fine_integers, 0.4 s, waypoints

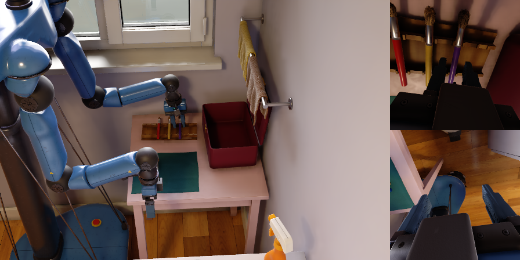R 394 -239 121, 0 0 -100, 0 -100 0, 94. L 504 273 52, 14 -1 -99, 99 -4 14, 31. Base. Camera 495 -1392 1468, 4 75 -66, 100 -5 0
39410,-23929,12077,31399,13,67,9400,50439,27309,5187,21937,20960,1458,3140,0,0,0

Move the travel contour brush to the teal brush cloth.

39408,-23938,12078,31399,13,69,9400,50634,27462,3337,21898,20987,1508,3140,11,0,0
